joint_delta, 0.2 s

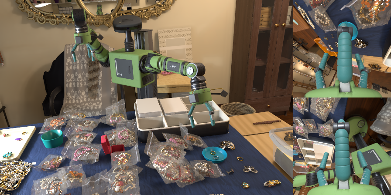R joints 135 -12 -103 32 -47 115 -132, 456 43 343, 0 0 -100, 0 -100 0, 102. L joints 113 29 97 50 74 65 64, 448 732 135, 26 36 -90, -52 -73 -45, 94. Torso joints 517. Camera 1262 1072 623, -73 -57 -38, -60 80 -6

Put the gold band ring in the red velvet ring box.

R500500500501500500501501 L442552535441516478523464
